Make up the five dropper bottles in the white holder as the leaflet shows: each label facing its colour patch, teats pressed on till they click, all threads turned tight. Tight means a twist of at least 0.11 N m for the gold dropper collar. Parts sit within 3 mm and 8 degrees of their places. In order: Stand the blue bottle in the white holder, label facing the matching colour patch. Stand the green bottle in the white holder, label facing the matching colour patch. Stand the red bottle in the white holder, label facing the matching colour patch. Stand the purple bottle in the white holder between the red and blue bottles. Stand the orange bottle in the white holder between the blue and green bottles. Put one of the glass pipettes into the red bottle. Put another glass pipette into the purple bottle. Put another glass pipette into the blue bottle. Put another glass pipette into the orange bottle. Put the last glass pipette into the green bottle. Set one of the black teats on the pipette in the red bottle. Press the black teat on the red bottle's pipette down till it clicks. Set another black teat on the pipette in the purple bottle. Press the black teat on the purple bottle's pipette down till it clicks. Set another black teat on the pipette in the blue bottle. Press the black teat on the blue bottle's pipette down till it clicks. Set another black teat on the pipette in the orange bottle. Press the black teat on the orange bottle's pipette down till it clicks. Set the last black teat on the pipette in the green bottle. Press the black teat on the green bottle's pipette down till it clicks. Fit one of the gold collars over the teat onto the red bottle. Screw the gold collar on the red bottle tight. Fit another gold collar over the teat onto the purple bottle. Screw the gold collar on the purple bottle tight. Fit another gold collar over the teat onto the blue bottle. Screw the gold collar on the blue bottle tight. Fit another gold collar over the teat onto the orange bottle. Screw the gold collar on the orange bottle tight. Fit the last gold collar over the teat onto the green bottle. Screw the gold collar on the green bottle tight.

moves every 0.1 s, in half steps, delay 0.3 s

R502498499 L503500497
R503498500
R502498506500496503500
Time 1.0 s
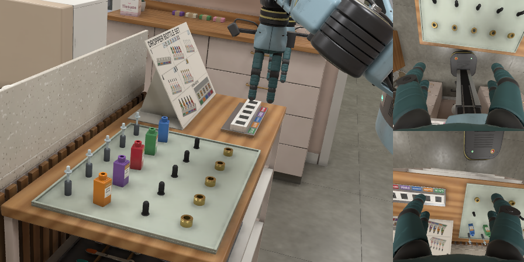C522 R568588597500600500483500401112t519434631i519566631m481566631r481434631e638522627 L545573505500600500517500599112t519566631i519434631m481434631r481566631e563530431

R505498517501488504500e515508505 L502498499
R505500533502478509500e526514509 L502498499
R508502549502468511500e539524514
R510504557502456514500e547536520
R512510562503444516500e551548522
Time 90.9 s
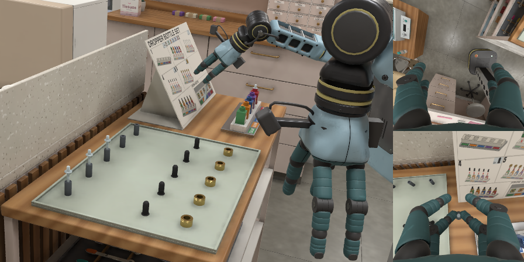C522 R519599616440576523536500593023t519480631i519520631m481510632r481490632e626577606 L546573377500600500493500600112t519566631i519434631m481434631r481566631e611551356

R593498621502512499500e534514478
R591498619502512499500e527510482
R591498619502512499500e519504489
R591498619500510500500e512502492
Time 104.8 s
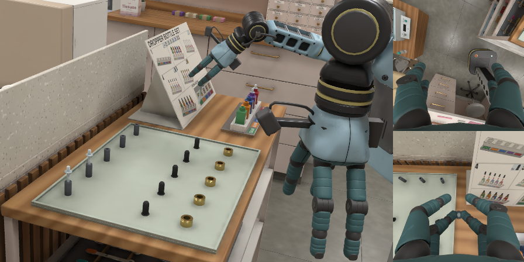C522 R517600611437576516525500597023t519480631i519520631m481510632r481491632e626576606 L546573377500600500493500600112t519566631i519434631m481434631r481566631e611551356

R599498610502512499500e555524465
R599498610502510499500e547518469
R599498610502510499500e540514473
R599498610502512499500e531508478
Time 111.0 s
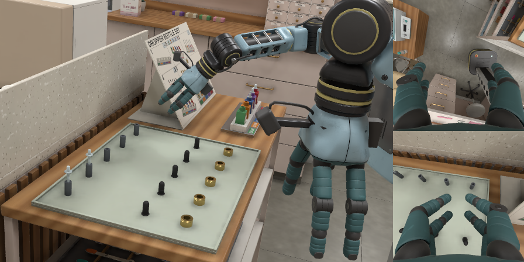C522 R489614575436577506509499600023t519480631i519520631m481519631r481481631e588558608 L546573377500600500493500600112t519566631i519434631m481434631r481566631e611551356

R406496380498486501500
R406498380498486501500
R406496380498486501500e396488400
R404496382500486503500e405494392
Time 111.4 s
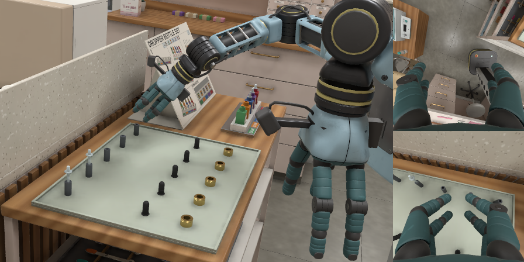C522 R474614556436577501502500600023t519480631i519520631m481519631r481481631e567552597 L546573377500600500493500600112t519566631i519434631m481434631r481566631e611552356

R406498383500486503500
R417518397500488503500
R433534415498490504500
R458532446
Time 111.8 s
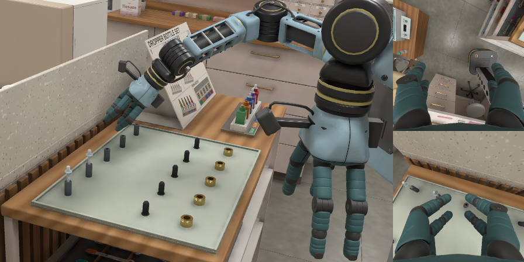C522 R458614537437577497494500600023t519480631i519520631m481519631r481481631e551551581 L546573377500600500493500600112t519566631i519434631m481434631r481566631e611552356

R479520473
hold
hold
hold
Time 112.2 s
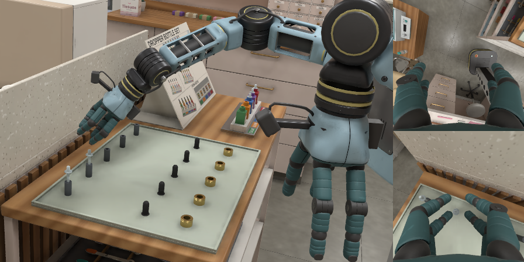C522 R448619524437577493489500599023t519480631i519520631m481519631r481481631e544555569 L546573377500600500493500600112t519566631i519434631m481434631r481566631e611552356

R501498502500500500500
hold
hold
R503498503
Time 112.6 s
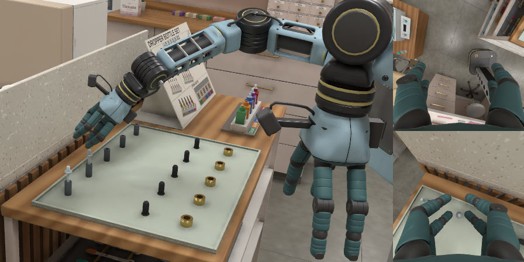C522 R447619523436576493489500599023t519480631i519520631m481519631r481481631e544555568 L546573377500600500493500600112t519566631i519434631m481434631r481566631e611552356

hold
hold
R502498506
hold
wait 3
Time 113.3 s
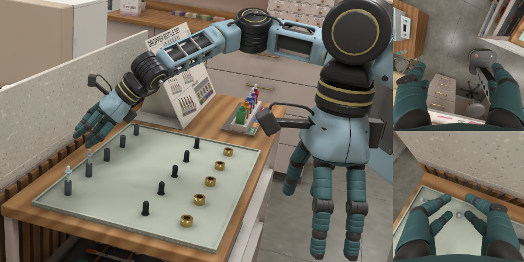C522 R447619523436577493489500599023t519480631i519520631m481519631r481481631e544555569 L546573377500600500493500600112t519566631i519434631m481434631r481566631e611552356

R503524503
R503546503
R504546502
hold
hold
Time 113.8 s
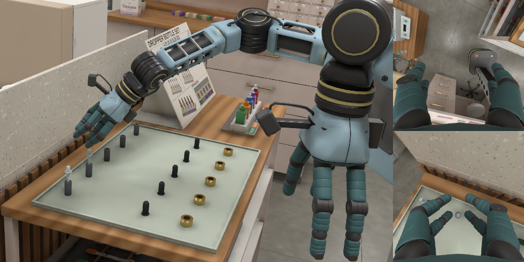C522 R447621524436577493489500599023t519480631i519520631m481519631r481481631e543557568 L546573377500600500493500600112t519566631i519434631m481434631r481566631e611552356

hold
hold
hold
hold
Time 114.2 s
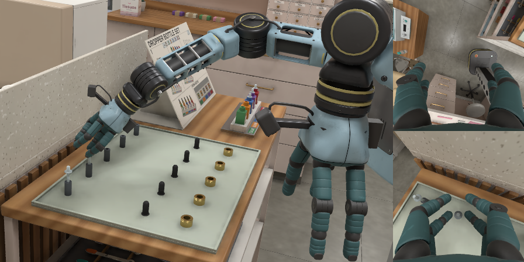C522 R447626524436576493489500599023t519480631i519520631m481519631r481481631e543558568 L546573377500600500493500600112t519566631i519434631m481434631r481566631e611552356

hold
R500500500
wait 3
Rm500494500r500505501
Rm500496501r500504501
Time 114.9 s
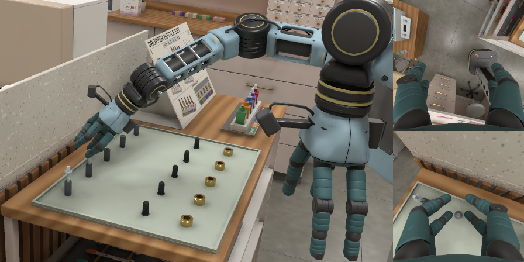C522 R447626524436577493489500599023t519480631i519520631m481519631r481481631e543559568 L546573377500600500493500600112t519566631i519434631m481434631r481566631e611552356

Rm500495501r500504501
Rm500494500r500506500
Rm500493499r500506499
Rr500507499
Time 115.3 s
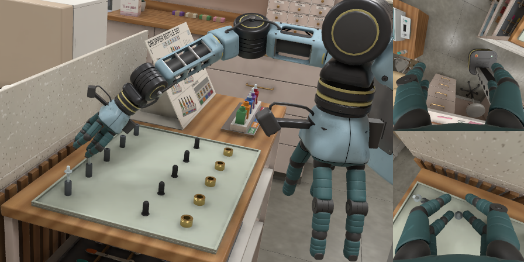C522 R447626524436577493489500599023t519480631i519520631m481515632r481484632e543559567 L546573377500600500493500600112t519566631i519434631m481434631r481566631e611552356

hold
Rm500496499r500505499
Rm500494499r500507499
Rm500492497r500507498
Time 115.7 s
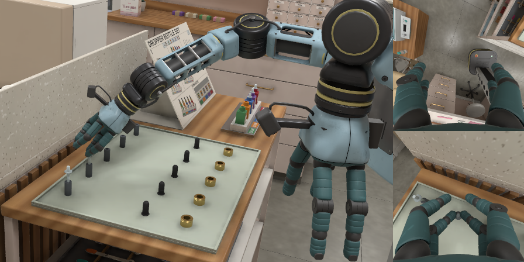C522 R447626524436577493489500599023t519480631i519520631m481510632r481489632e543559567 L546573377500600500493500600112t519566631i519434631m481434631r481566631e611552356

Rm500491497r500508498
Rm500490496r500510496
hold
hold
R503472500
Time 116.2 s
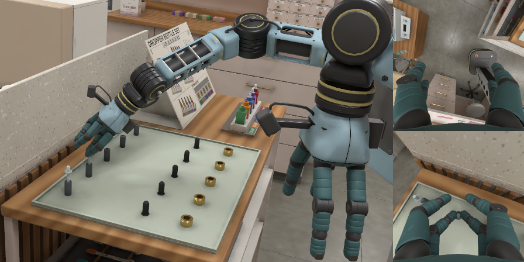C522 R447626524436577493489500599023t519480631i519520631m481510632r481490632e543559567 L546573377500600500493500600112t519566631i519434631m481434631r481566631e611552356

R501450502
R501450502
hold
hold
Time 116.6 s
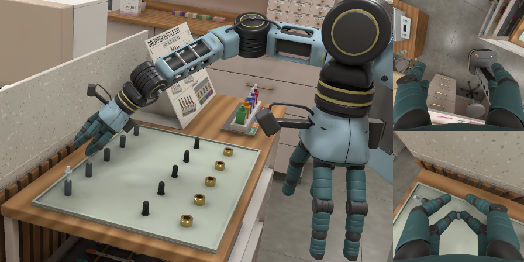C522 R447623524436576493489500599023t519480631i519520631m481510632r481490632e543557568 L546573377500600500493500600112t519566631i519434631m481434631r481566631e611552356

hold
hold
hold
R512464511
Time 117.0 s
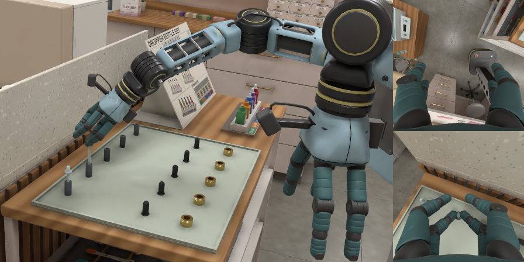C522 R447619524436577493489500599023t519480631i519520631m481510632r481490632e544556569 L546573377500600500493500600112t519566631i519434631m481434631r481566631e611552356

R524432524500502500500
R550430554500506500500e537458563
R575450583500508500500e557466589
R592470605499510498500e575476604
R599480613499510498500
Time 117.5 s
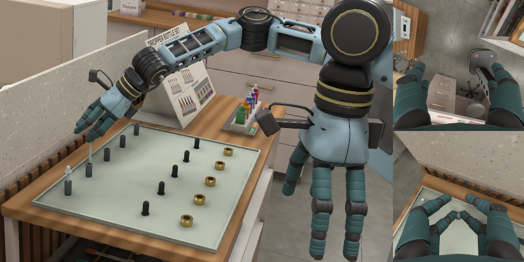C522 R448615525436576493489500599023t519480631i519520631m481510632r481490632e545554571 L546573377500600500493500600112t519566631i519434631m481434631r481566631e611552356

R603484614499512498500
R605486613500512497500
R606486615500512497500
R605486613500510497500
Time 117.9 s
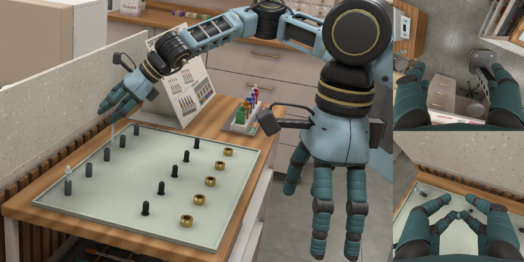C522 R460608539435576496494500600023t519480631i519520631m481510632r481490632e556549587 L546573377500600500493500600112t519566631i519434631m481434631r481566631e611552356

R603486614500510497500
R603486614499510498500
R603486614502512499500
R605486613502512499500
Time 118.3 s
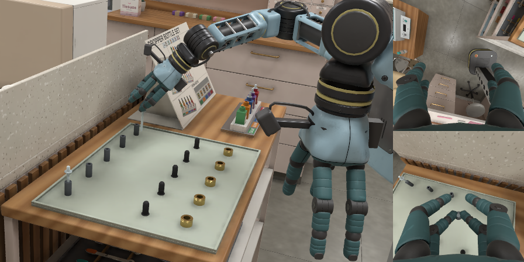C522 R479605560435576500501500600023t519480631i519520631m481510632r481490632e580554605 L546573377500600500493500600112t519566631i519434631m481434631r481566631e611552356

R605486613502512499500e635572512
R605486613500512497500e635578499
R605486613499512498500e624574484
R605488613499512498500e618568474
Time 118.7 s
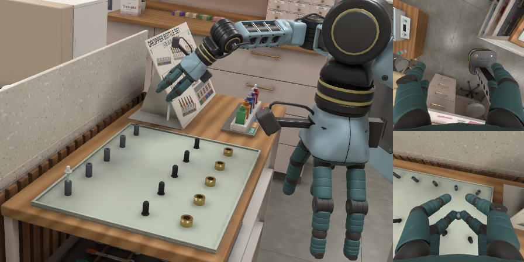C522 R495603578435576504506500600023t519480631i519520631m481510632r481490632e602564610 L546573377500600500493500600112t519566631i519434631m481434631r481566631e611551356

R604490616502512499500
R606492615502510499500
R606494615502510499500e592542456
R604496616500510497500e581538456
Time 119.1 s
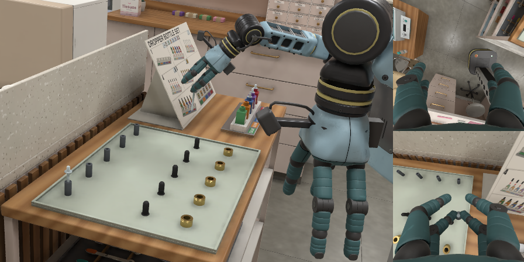C522 R511600596436576508513501599023t519480631i519520631m481510632r481490632e622575607 L546573377500600500493500600112t519566631i519434631m481434631r481566631e611551356

R604496616500512497500e571532456
R604498616502512499500e561526457
R606498615502512499500e554520461
R605500613502512499500e542516466
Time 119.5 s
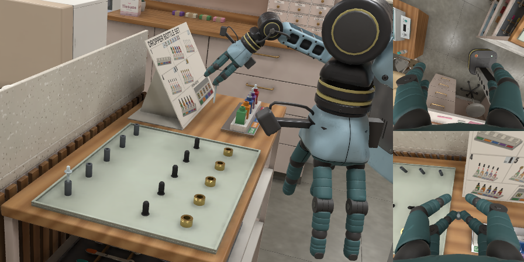C522 R528599615436576511518501598023t519480631i519520631m481510632r481490632e636582600 L546573377500600500493500600112t519566631i519434631m481434631r481566631e611551356

R595516603499510498500
R581530586500508500500
R553530557
R529518530502504499500
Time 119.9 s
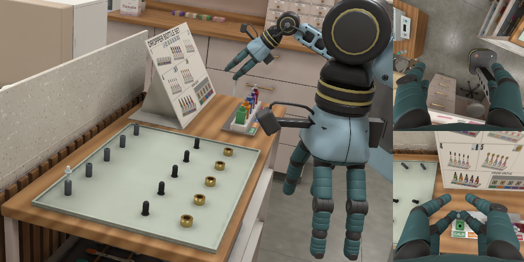C522 R544599633437576515524500597023t519480631i519520631m481510632r481490632e644585594 L546573377500600500493500600112t519566631i519434631m481434631r481566631e611551356

hold
hold
hold
hold
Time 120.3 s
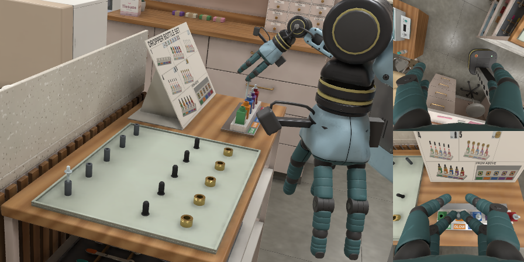C522 R552603642438576517526501596023t519480631i519520631m481510632r481490632e646586592 L546573378500600500493500600112t519566631i519434631m481434631r481566631e611551356

hold
R502500499
R500500497
hold
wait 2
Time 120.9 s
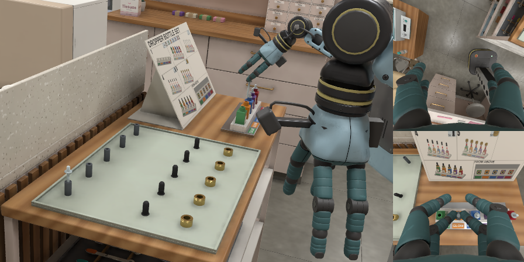C522 R553603642438577517527500596023t519480631i519520631m481510632r481490632e646586592 L546573377500600500493500600112t519566631i519434631m481434631r481566631e611551356

R502522499
R500542500e504516489
R500560500
R500566500e511508488
R502570499e516492491
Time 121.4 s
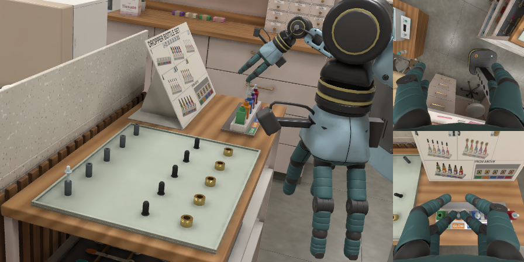C522 R552605642438577517527500596023t519480631i519520631m481510632r481490632e647586591 L546573377500600500493500600112t519566631i519434631m481434631r481566631e611551356

R504566499e517482495
R504548499e513484497
hold
R503510500
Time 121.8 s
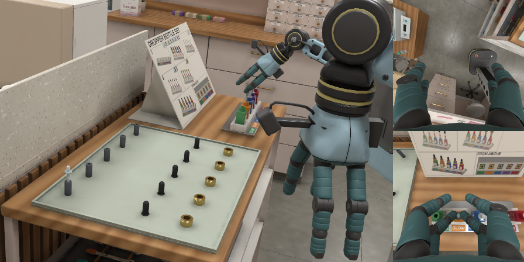C522 R552616642438577517527500596023t519480631i519520631m481510632r481490632e648586590 L546573377500600500493500600112t519566631i519434631m481434631r481566631e611551356

hold
hold
hold
Rm500504499r500496499
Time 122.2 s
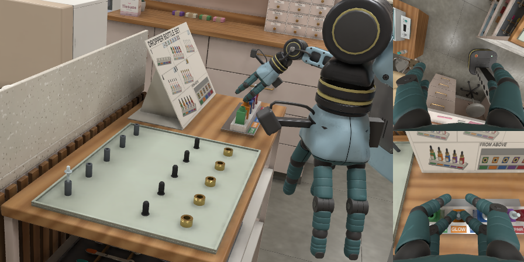C522 R552620642438577517527500596023t519480631i519520631m481510632r481490632e649585589 L546573377500600500493500600112t519566631i519434631m481434631r481566631e611551356

hold
Rm500504499r500496499
Rm500505500r500495500
Rm500506500r500494500
Rm500506500r500494500
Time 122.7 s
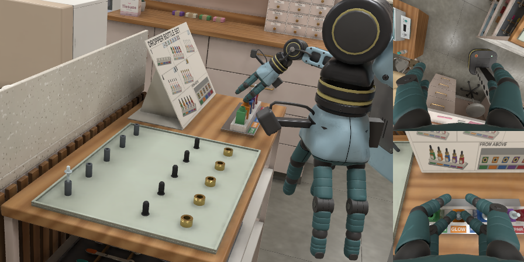C522 R553620642438577517527500596023t519480631i519520631m481512631r481488631e649585589 L546573377500600500493500600112t519566631i519434631m481434631r481566631e611551356

hold
hold
hold
R488472484500498500500e504474510
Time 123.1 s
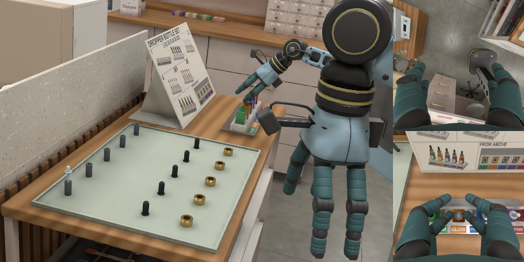C522 R552620642438577517527500596023t519480631i519520631m481518631r481482631e649585590 L546573377500600500493500600112t519566631i519434631m481434631r481566631e611551356

R471450461500496500500e502460517
R448452431500494500500
R428470406498490501500
R416488392498488501500e470486529
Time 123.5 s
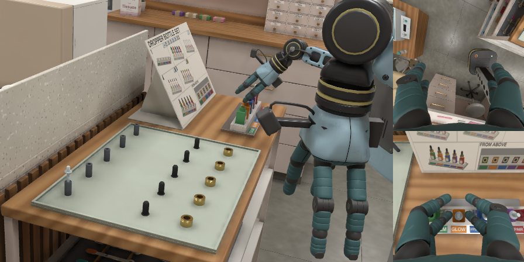C522 R552618641438577517527500596023t519480631i519520631m481520631r481480631e650582591 L546573378500600500493500600112t519566631i519434631m481434631r481566631e611551356

R411496384498488501500e458490534
R410500382500486500500e446492539
R410500382500486500500e436490543
R410500382498488501500e423484546
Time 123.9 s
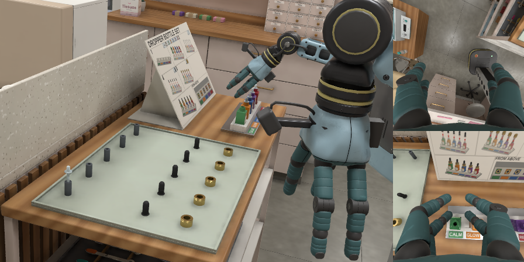C522 R540613626437577514522500598023t519480631i519520631m481520631r481480631e646579595 L546573377500600500493500600112t519566631i519434631m481434631r481566631e611551356

R411498381498488501500e412484545
R411498381498488501500
R411498381500486500500
R413500382500486500500
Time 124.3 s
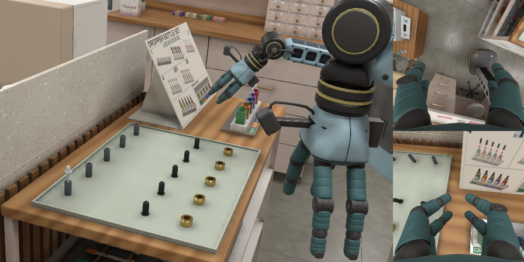C522 R527614610437577510516500599023t519480631i519520631m481520631r481480631e638577601 L546573377500600500493500600112t519566631i519434631m481434631r481566631e611551356

R413500382498486501500
R411500384498486501500
R411498384500486503500
R411498384500486500500
